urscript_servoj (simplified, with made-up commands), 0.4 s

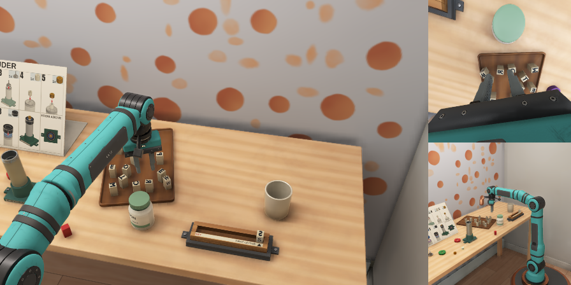R joints 47 -1 93 0 88 -37, 464 -430 148, -1 0 -100, 17 99 0, 33. Camera -550 -185 1118, 69 -33 -65, -44 -90 -1
servoj([0.8151, -0.0128, 1.6222, -0.0067, 1.5317, -0.6479])
rq_move(178)

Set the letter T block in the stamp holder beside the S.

servoj([0.6582, 0.0276, 1.6410, 0.0002, 1.4719, -0.9535])
